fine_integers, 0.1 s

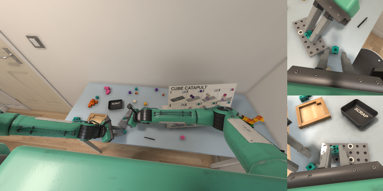R 451 172 822, 18 71 -68, 97 -23 1, 19. L 362 185 823, 33 -61 -72, -89 -45 -3, 32. Base. Head 6 50. Camera 131 10 1481, 64 7 -77, 11 -99 0
45115,17153,82157,-19645,-15568,-8673,1918,36160,18468,82327,22249,-13780,9123,3214,0,0,0,1079,8727

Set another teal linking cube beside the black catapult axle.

45140,17140,82254,-19657,-15569,-8660,0,36152,18458,82316,22253,-13789,9134,3214,7,7,3,1079,8727
